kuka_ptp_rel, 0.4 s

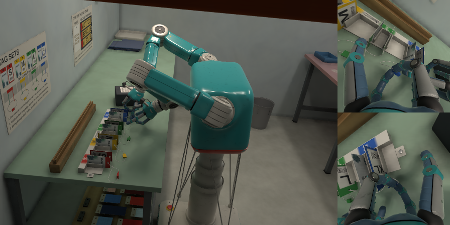R joints 108 54 -107 127 -119 52 85, 447 -122 31, 42 19 -89, -82 -34 -46, 0, tips 0 -3 108, 76 0 122, 0 7 112, -76 0 122. L joints 117 13 -105 124 -131 93 130, 403 -6 57, 82 -2 -57, 55 -24 80, 2, tips 0 7 111, 76 0 121, 0 -8 112, -75 0 122. Torso joints 310. Base. Camera 227 1302 788, 0 -89 -46, -100 -5 8

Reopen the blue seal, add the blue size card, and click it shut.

R: PTP_REL {A1 -0.92, A2 -0.35, A3 -0.07, A4 0.10, A5 -3.44, A6 0.49, A7 1.11}
R: GRIP(0.2)
L: GRIP(0.0)
L: SET_middle({middle_x 0.0, middle_y -0.1, middle_z -1.4})
